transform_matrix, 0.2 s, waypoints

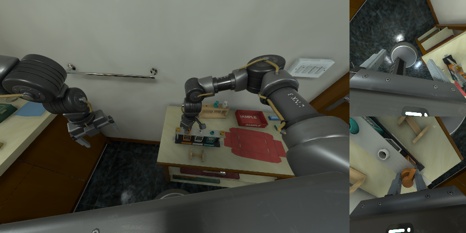R 478 -137 952, 0 0 -100, -69 72 0, 32. L 401 260 1103, 0 0 -100, 47 -88 0, 110. Camera 126 -11 1542, 61 -8 -79, -13 -99 0
right matrix: -0.723 -0.690 0.000 0.478 -0.690 0.723 0.000 -0.137 0.000 0.000 -1.000 0.952; gripper: 0.032
left matrix: 0.881 0.473 -0.001 0.401 0.473 -0.881 -0.001 0.260 -0.001 0.001 -1.000 1.103; gripper: 0.110

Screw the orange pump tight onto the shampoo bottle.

right matrix: -0.947 -0.322 0.000 0.477 -0.322 0.947 0.000 -0.137 0.000 0.000 -1.000 0.952; gripper: 0.018
left matrix: 0.881 0.473 0.000 0.401 0.473 -0.881 -0.002 0.261 -0.001 0.001 -1.000 1.103
